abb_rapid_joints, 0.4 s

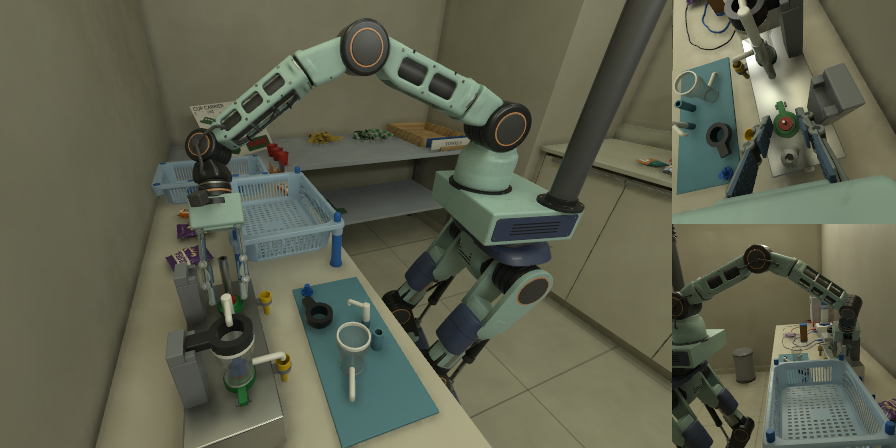R joints -1 62 3 65 -144 -63 -116, 639 186 110, -9 57 -81, 99 16 0, 43. Torso joints 362. Base. Camera 515 655 509, -15 -86 -49, -99 16 3
MoveAbsJ [-0.5,61.5,3.5,65.0,-143.6,-63.5,-116.3], vmax, fine, tool0;
g_MoveTo 42.6;
Set_torso [362.1];
Set_base [0.0,0.0,0.0];

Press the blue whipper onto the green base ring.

MoveAbsJ [-0.2,48.7,3.8,83.5,-136.3,-52.1,-112.0], vmax, fine, tool0;
g_MoveTo 32.6;
Set_base [-0.1,0.1,0.0];
